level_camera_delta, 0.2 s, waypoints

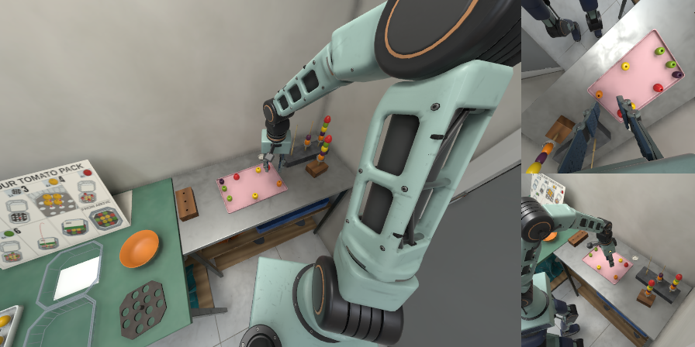R 53 547 453, 1 100 9, -100 1 4, 40. Camera 716, 0 79 61, 100 0 0

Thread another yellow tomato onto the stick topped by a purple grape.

R462532476499486501500
